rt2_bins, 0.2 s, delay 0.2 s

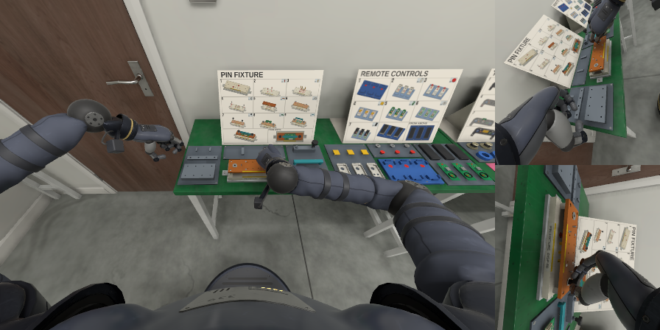R 501 -100 873, 48 -51 -71, 73 68 0, 12, tips 16 36 123, 23 60 124, 6 67 125, -10 43 56, -22 42 51. L 492 263 925, 0 -1 -100, -58 81 -1, 11, tips 18 -28 106, 17 -66 108, 7 -43 74, -10 -40 66, -21 -39 59. Base. Head 0 52. Camera 124 2 1347, 62 0 -79, 0 -100 0

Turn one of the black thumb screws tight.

0 128 128 128 128 128 128 204 127 125 128 128 130 128 128 131 128 128 128 128 128 128 128 128 128 128 128 128 128 224 128 128 128 128 128 128 128 128 128 128 128 128 128 128 128 128 128 128 128 128
